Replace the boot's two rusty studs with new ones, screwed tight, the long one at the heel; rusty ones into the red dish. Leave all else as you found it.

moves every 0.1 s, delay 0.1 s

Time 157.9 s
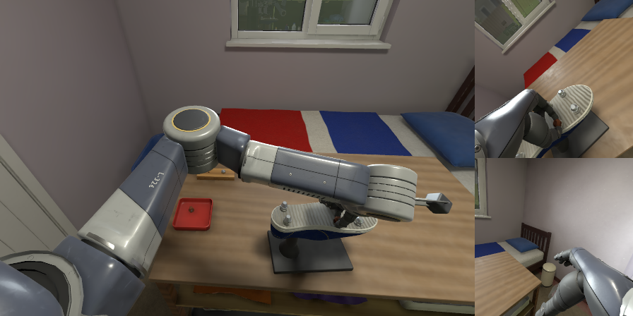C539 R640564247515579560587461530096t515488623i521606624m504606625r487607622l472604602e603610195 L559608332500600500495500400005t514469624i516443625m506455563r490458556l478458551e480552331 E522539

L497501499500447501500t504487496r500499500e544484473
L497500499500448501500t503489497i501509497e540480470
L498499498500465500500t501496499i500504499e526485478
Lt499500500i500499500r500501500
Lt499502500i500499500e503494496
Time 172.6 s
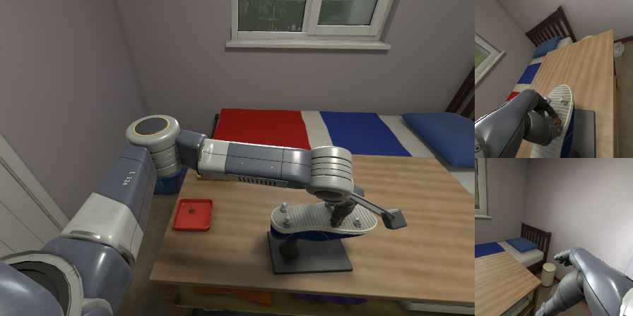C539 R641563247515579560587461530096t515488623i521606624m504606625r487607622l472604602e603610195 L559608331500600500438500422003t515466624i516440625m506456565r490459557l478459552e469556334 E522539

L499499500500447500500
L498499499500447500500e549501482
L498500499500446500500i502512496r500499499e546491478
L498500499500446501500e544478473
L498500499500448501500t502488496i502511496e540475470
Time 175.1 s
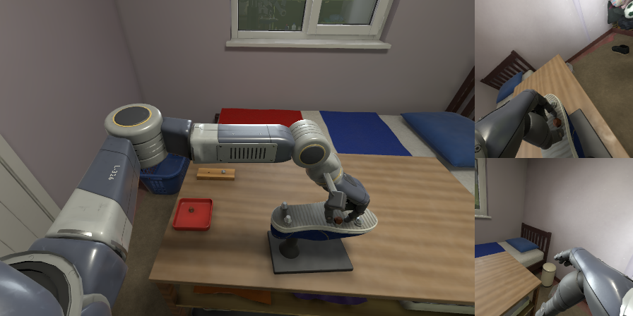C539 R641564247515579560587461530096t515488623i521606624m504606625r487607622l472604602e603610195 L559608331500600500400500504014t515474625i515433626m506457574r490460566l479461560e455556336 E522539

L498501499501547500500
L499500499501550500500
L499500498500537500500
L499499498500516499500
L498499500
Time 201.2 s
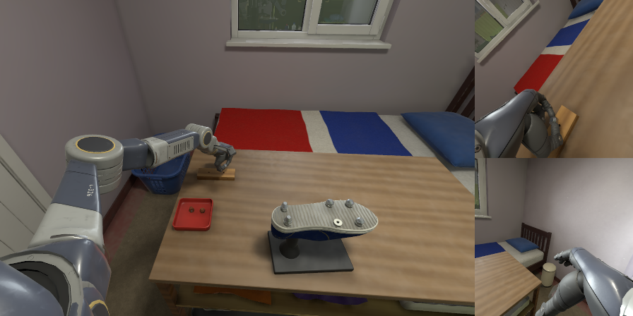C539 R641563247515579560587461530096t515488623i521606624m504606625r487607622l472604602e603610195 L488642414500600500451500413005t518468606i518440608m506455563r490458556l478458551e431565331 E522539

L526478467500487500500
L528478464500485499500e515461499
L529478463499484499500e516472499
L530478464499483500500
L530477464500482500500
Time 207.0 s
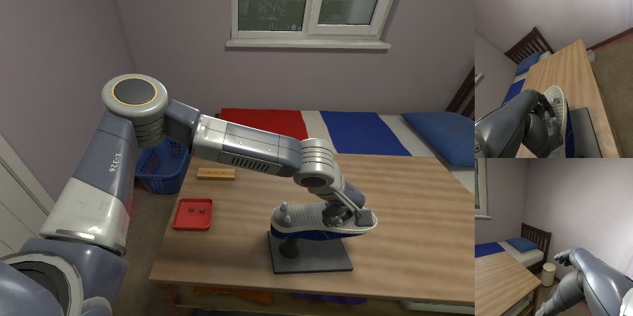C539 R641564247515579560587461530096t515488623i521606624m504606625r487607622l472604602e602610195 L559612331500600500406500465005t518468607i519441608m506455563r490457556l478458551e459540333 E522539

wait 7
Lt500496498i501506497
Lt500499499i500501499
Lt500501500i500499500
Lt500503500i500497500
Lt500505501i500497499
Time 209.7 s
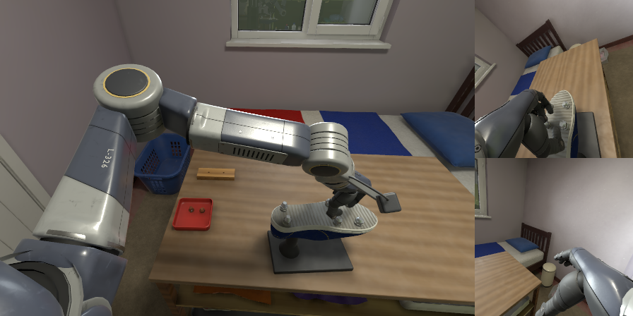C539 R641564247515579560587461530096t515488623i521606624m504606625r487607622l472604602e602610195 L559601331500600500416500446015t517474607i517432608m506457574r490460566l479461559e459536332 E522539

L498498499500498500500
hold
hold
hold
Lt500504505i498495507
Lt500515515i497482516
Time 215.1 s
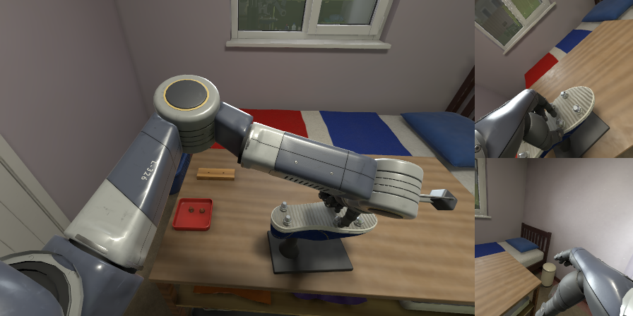C539 R640564247515579560587461530096t515488623i521606624m504606625r487607622l472604602e602610195 L558606331500600500486500401013t515473624i515434625m506456574r490459566l478460559e480539328 E522539

L499504499
hold
hold
Lt500496500i500503500
hold
hold
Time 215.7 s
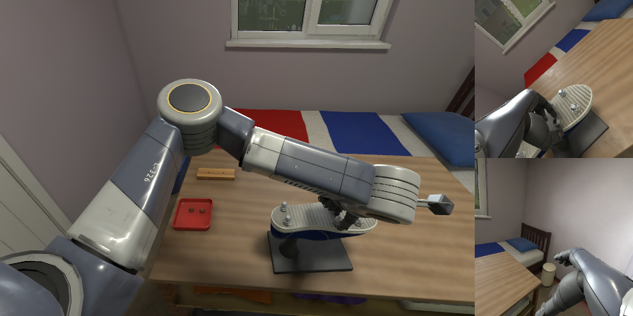C539 R640564247515579560587461530096t515488623i521606624m504606625r487607622l472604602e602610195 L559608331500600500485500401012t515473624i515434625m506456574r490459566l478460559e481541328 E522539

Lt500497500i500503500
Lt500497500i500503500
Li500503500
Lt500501500i501503500
Lt499500500i500499500
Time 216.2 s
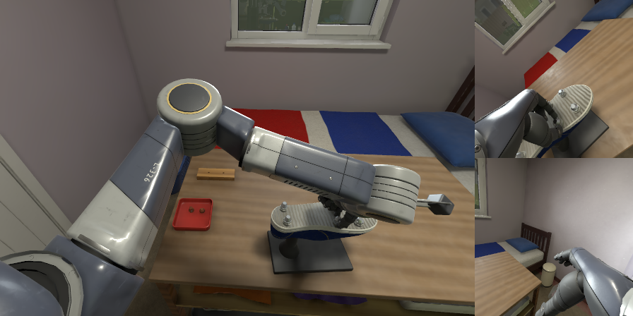C539 R640564247515579560587461530096t515488623i521606624m504606625r487607622l472604602e602610195 L559608331500600500485500401006t515469624i516439625m506456574r490459566l478460559e481541328 E522539

Lt500495499i500504499m500500499
Lt501490497i501509497m500500497r500500497l501500498
Lt501487496i502512496
Lm500500497r500500497l501500497
Lm500500497r500500497
Lm500500497l501500498
Lm500500497r500500497l500500498
Lm500500497l500500498
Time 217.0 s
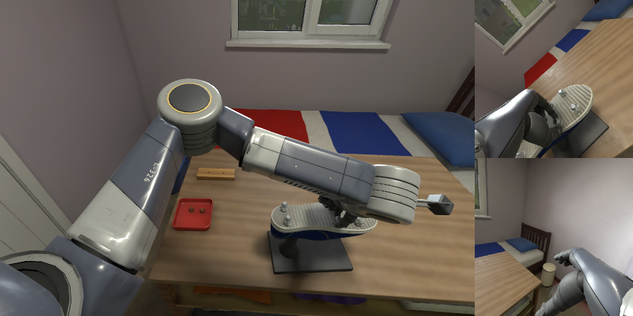C539 R640564247515579560587461530096t515488623i521606624m504606625r487607622l472604602e602610195 L559608331500600500485500401004t515467624i516440625m507456569r490459561l479460556e481541328 E522539

Lm500500497r500499497l500500498
L499500500500512500500
L499500500500532500500m500500497r500499498l500499498e471498509
L498500500500546500500
L498500500500550499500m500499498r499499498l500499498e455507511
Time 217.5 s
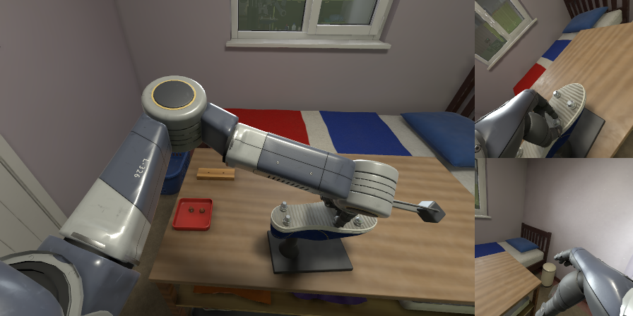C539 R640564247515579560587461530096t515488623i521606624m504606625r487607622l472604602e602610195 L559608331499600500455500411004t515467624i516440625m507456564r490459558l479460553e475540330 E522539

L499499499500548499500e461508508
L499499499500543500500e472509505
L499500499499539500500
L499499499499538499500
L499499500500538499500
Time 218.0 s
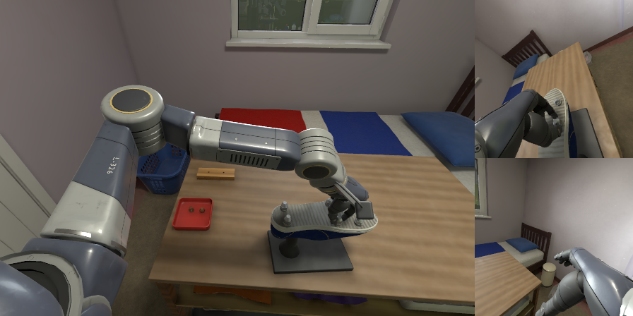C539 R641563247515579560587461530096t515488623i521606624m504606625r487607622l472604602e603609195 L559608331499600500404499473004t515467624i516440625m507455563r490458556l478459551e457545334 E522539

L499499500500539499500e504541504
L500499499500542500500e515553500
Re501501501 L499500499501545500500
L499500499501548500500
L499499499500548500500t500491497i501509497r500499500l500499500
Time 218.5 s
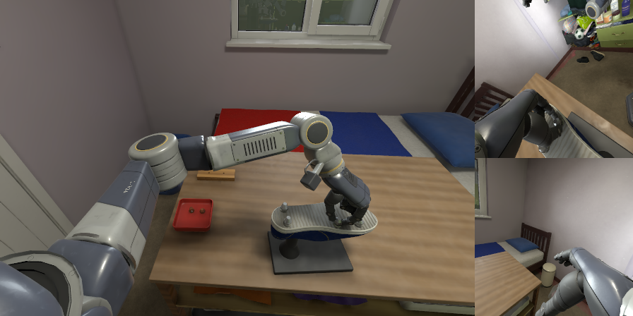C539 R641564247515579560587461530096t515488623i521606624m504606625r487607622l472604602e602610195 L559608331500600500413500549004t516466624i516440625m507455563r490458556l478459551e461568335 E522539

L499499499500532500500t500497499i500503499
Lt500501500i500499500r500501500l500501500
Lt500502500i500498500r500501500l500501500
L498500499501497500500t500503500i500497500
L499500500501479500500i500497500
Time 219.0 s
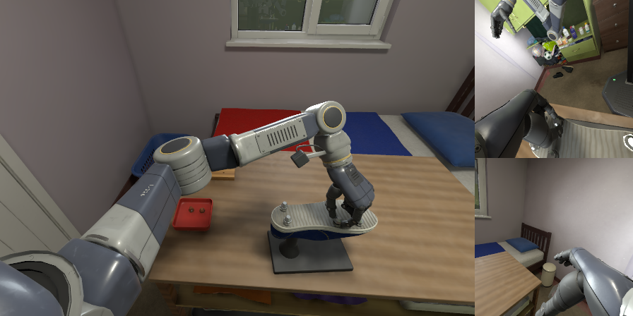C539 R640563247515579560587461530096t515488623i521606624m504606625r487607622l472604602e603610195 L559608331500600500437500577007t516469624i516438625m507455563r490458556l478459551e473569333 E522539

L499500501500459500500t500502500i500498500m500500501e462502506
L497499500500452499500t500502500i500498500m500499503r500502503l501502502
L497499499500454499500t499502500i499498500m500500506r500501506l501501505e470486504
L499499499500456500500m500501504r500501505l501501504
L500499499500458500500m500502506r500500503l501500503
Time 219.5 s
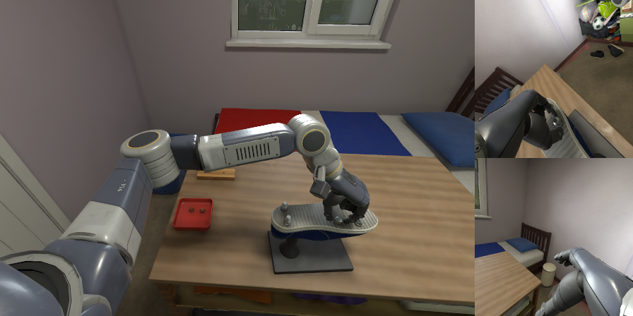C539 R641563247515579560587461530096t515488623i521606624m504606625r487607622l472604602e603610195 L559608331500600500401500514012t515472624i515434625m507455567r490460560l478461555e458567335 E522539

L499499499500459499500i500499501r500500502e500484501
L498500499499458499500m499500505r500500502l500500502
L499500499499457500500m499500502r500500502l500500502e521482498
L499499500500455500500m500500502r500500502
L499498500500451500500r500500502l501500502
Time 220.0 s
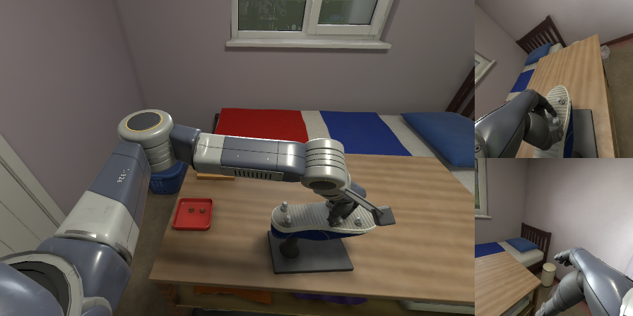C539 R641563247515579560587461530096t515488623i521606624m504606625r487607622l472604602e603609195 L559608331499600500421499439013t515473624i515433626m506457573r490460564l478461558e460556335 E522539

L499498499500448500500r500500502e548490490
L499499499500446500500
L499500500500446500500e553501482
L498501499500446501500e549502479
L497501498500446501500e545490475
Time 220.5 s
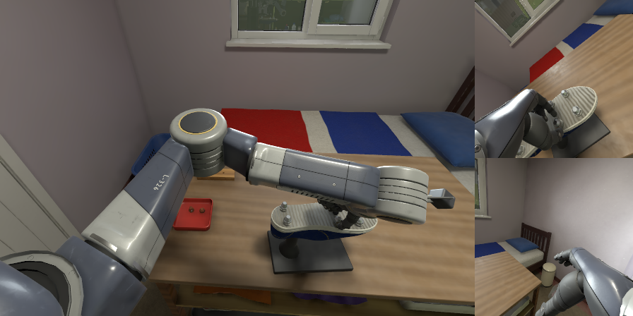C539 R640564247515579560587461530096t515488623i521606624m504606625r487607622l472604602e602610195 L559608331501600500507500400013t515473624i515433626m507457574r490460566l479461559e483553330 E522539

L498501498500447501500e543480470
L499498499500457500500t500497501i500507500e534481473
L499497499500478500500e515489485
Lt500496500i501507499
L498500500500501500500t500495500i501507500e501494497
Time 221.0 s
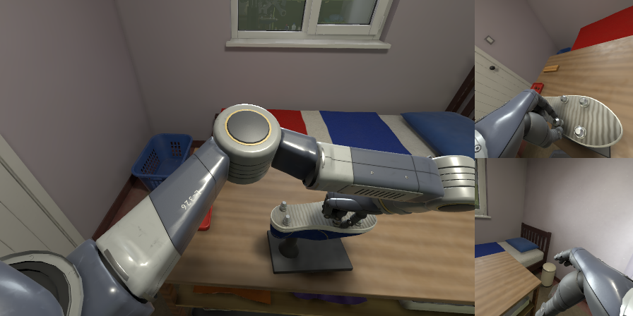C539 R640564247515579560587461530096t515488623i521606624m504606625r487607622l472604602e602610195 L558608331500600500570501429008t515470625i515438626m507457574r490460566l479461559e501546318 E522539

Lt500495500i501503500e501493497
Lt500497499i500503499
L499500499500511500500t501493498i501507497m500500499r500500499l500500499
L499500500500532500500t501489496i502513495m500500497r500500497l500500497
L498499500499548499500t501488496i502513495l501500497
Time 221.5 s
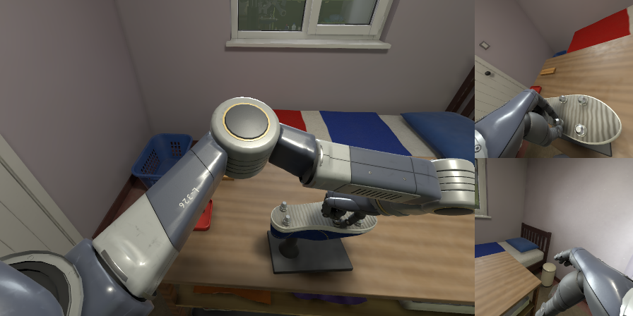C539 R640564247515579560587461530096t515488623i521606624m504606625r487607622l472604602e602610195 L558608331499600500559501420004t515468624i516440626m507457573r490460565l479461559e500543318 E522539

L498499500499552499500t501487496i503514495m500500497r500500497
L499499499500552500500i502514495m500500497r500500497l501499497e458490518
L499499499500553500500t500487496i502513496m500500497
L499499499500553500500m500500497r500500497e452498516
L499499499500553499500m500500497r500499497l500500498e452503514
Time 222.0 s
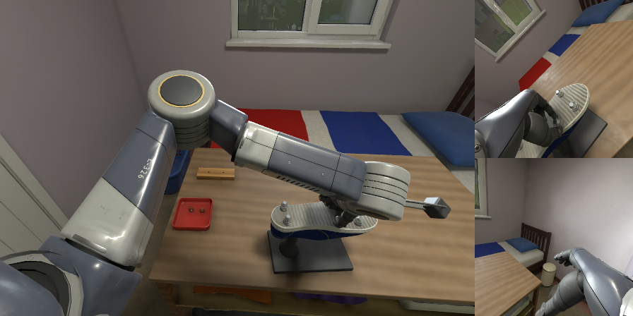C539 R640563247515579560587461530096t515488623i521606624m504606625r487607622l472604602e603609195 L559608331499600500465500406004t516467624i516441626m507457569r490460561l479460554e478538328 E522539

L498499499500550499500
L498499499499544499500m500500497r500499498l500500498e465515509
L499499500499539499500
L499499500499537499500t499489497m500500497r500499498l500499499
L499499500499537500500
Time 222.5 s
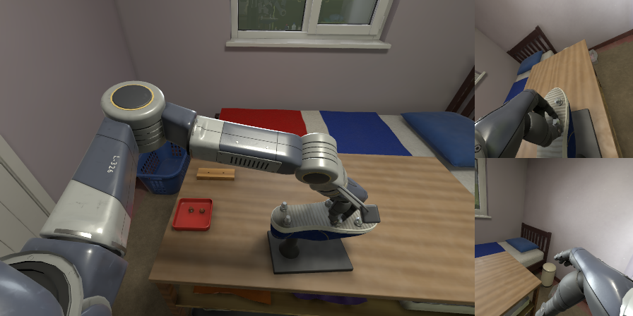C539 R640564247515579560587461530096t515488623i521606624m504606625r487607622l472604602e602610195 L559608331500600500406500466003t516467624i516441626m507456565r490459558l479460552e458543333 E522539

L499499500500537500500
L499499500500539500500i502515494m500499499r499499499l500499499e507547503
L499499500500542500500e518555499
L498499500500545500500
L498500500500549500500
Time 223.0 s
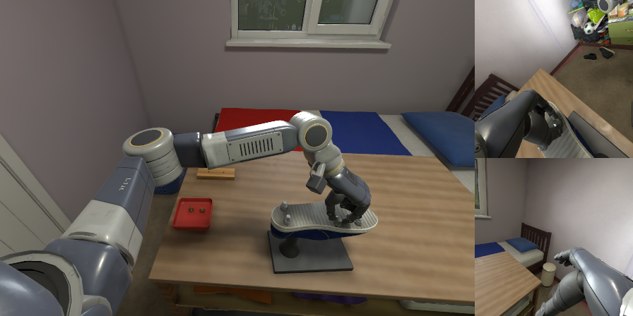C539 R640563247515579560587461530096t515488623i521606624m504606625r487607622l472604602e603610195 L559608331500600500408500539004t515468624i516441625m507455563r490458556l478458551e459566335 E522539

L498499500500544500500t500493498i501509497
L499499500500524500500t500499500i500502500
L499499500501507500500t500502500i500499500
L498499500t500503500i500498500
L498500500501491500500t500504500i500497500e490499502
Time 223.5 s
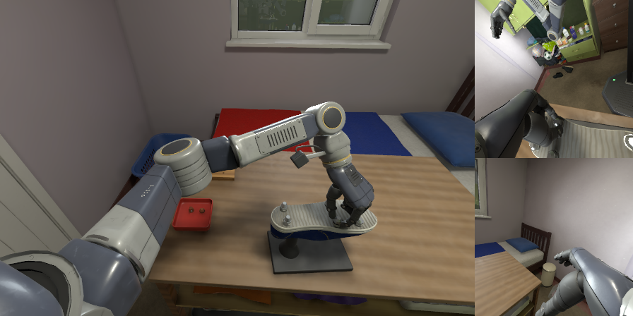C539 R640564247515579560587461530096t515488623i521606624m504606625r487607622l472604602e602610195 L559608331500600500437500578007t516469625i515439626m507455562r490458556l478458551e473570333 E522539

L499500500500470500500t500505500i500494500m500500502r500501502l500501501
L498499500500455500500t499503500i499494499r501503503e462496507
L498499499500453500500i499496500m499500505r500501506l501502505
L498499499500455499500i500499500m499500506r500501504l501501504
L499499499500457499500m500501504r500500503e484477502
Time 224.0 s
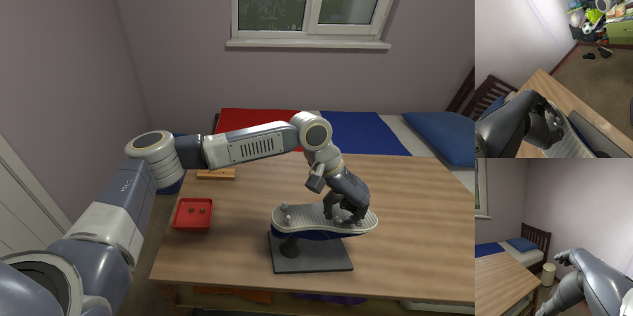C539 R640563247515579560587461530096t515488623i521606624m504606625r487607622l472604602e603610195 L559608331499600500403499524015t515473625i515432626m506456566r490460560l478460554e459567335 E522539

L499499499499458500500m500500502r500500502l501501503e494478501
L499499499499459500500m500500502r500500502
L499500499500458499500m500500502r500500502l500501503
L499500499500457499500m500500502r500500502l500500502
L499499499500454500500m500500502r500500502
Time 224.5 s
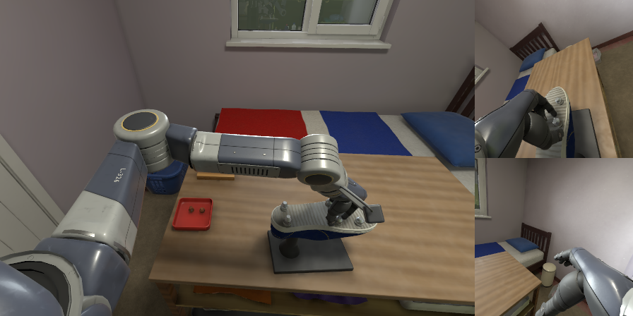C539 R641563247515579560587461530096t515488623i521606624m504606625r487607622l472604602e603610195 L559608331500600500415500448014t515474625i515432626m506456570r490460564l479462558e458556335 E522539

L499499500500449500500m500500502r500500502e545489492
L499499500500447500500m500500502l500500501
L499499499500447500500m500500502e550496485
L499499499500446501500m500500502
L498500499500446501500e549497477
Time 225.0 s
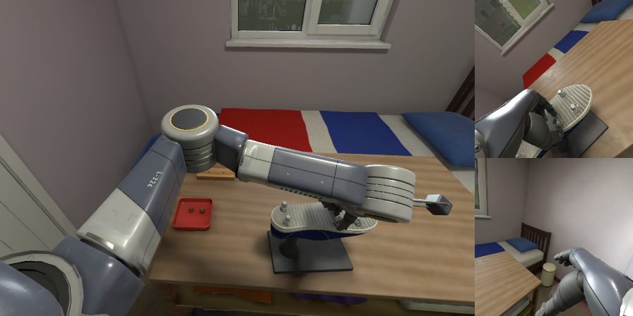C539 R640563247515579560587461530096t515488623i521606624m504606625r487607622l472604602e603610195 L559608331500600500504500400014t515474625i515433626m506456574r490460566l478461560e485553329 E522539

L497501498499447501500e544483473
L498499498500448501500e540478469
L499498498500465500500e526487478
L499498499500487499500
L498499500500498500500
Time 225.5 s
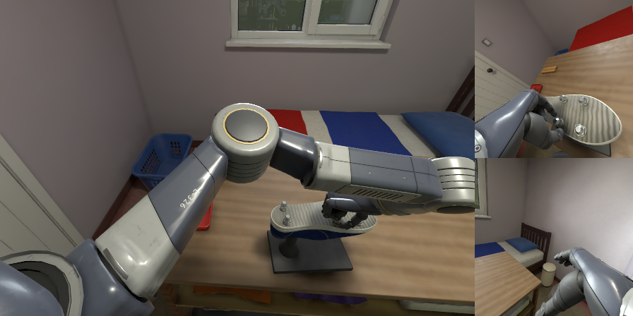C539 R640563247515579560587461530096t515488623i521606624m504606625r487607622l472604602e602610195 L558608331500600500569500427014t515474625i515433626m507456574r490460566l478461560e500546318 E522539

Lt500497500i500504500
L499500499500500500500t500494500i500506500
L499500499i500506500
Lt500495500i500507500
Lt500495500i500507500
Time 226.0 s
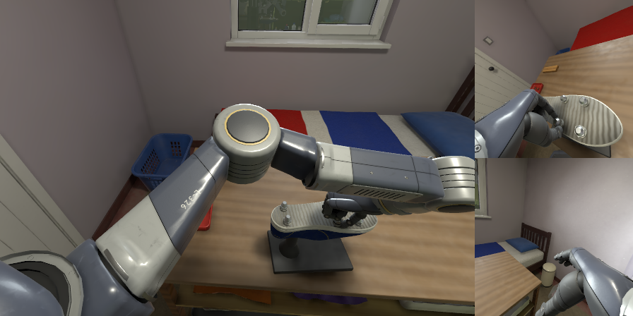C539 R640563247515579560587461530096t515488623i521606624m504606625r487607622l472604602e602610195 L558608331500600500569500428006t515468625i515439626m507456574r490460566l478461560e501546318 E522539

Lt500499499i500503499
Lt501494498i501507497m500500499r500500499l500499499
Lt501489496i502511495m500500497r500500497l501500497
Lt501486496i502513495l501499497
Lm500500497r500500497
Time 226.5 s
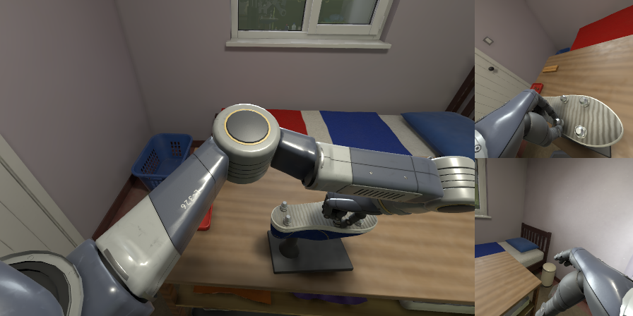C539 R640563247515579560587461530096t515488623i521606624m504606625r487607622l472604602e603610195 L558608331500600500569500428004t515467624i516441625m507456572r490460564l479461558e501546318 E522539

Lm500500497r500500497l501499497
Lm500500497
Lm500500497r500500497l500500498
L499499500500502500500m500500497r500500497l500500498
L499499500500518500500
L499499500500539499500m500500497r500499497l500499498e474485515
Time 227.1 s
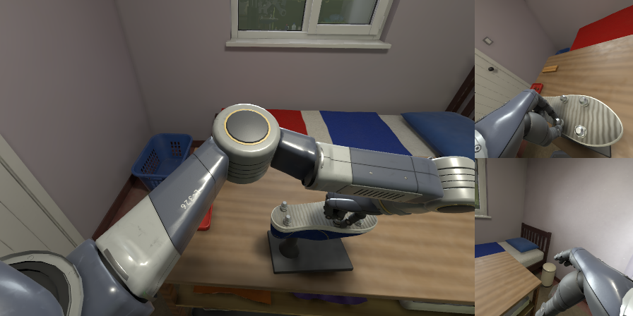C539 R640563247515579560587461530096t515488623i521606624m504606625r487607622l472604602e603610195 L558608331500600500568500427004t515467624i516441625m507456568r490460560l479460554e501546318 E522539

L499499500500550499500
L498499500500553500500t502488496m500500497l500499498e460485518
L499499500500553500500
L499499500500553500500m500499498r499499499l500499499e452494517
L499499500500553500500
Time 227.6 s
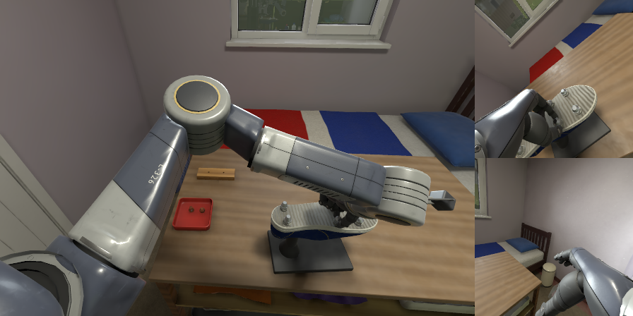C539 R640563247515579560587461530096t515488623i521606624m504606625r487607622l472604602e603609195 L559608331499600500476500403004t515467624i516441625m507456564r490459557l478459551e476538329 E522539

L499499499499552499500e453507513
L499499499499547499500t501487496r500498499e461506508
L499499499500542499500e471508505
L499499499500538499500
L499499499499537500500
